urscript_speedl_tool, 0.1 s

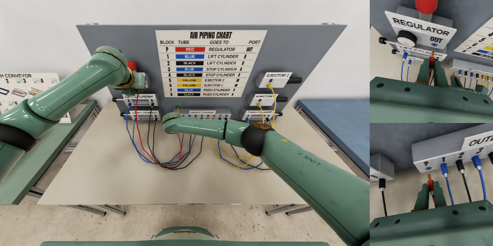R -45 507 466, 0 74 67, 100 0 0, 12. L -199 290 466, -1 74 67, 100 1 1, 12. Base. Head 0 47. Camera 1386, 0 73 68, 100 0 0

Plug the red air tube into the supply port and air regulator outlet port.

speedl(in_tool([-0.001, 0.003, 0.004, 0.00, 0.00, 0.00]), a=5) # right
rq_move(254) # right
speedl(in_tool([0.000, 0.000, 0.000, 0.00, 0.00, 0.00]), a=5) # left
rq_move(254) # left
set_base([0.000, 0.000, 0.00])
set_head([0.00, 0.00])
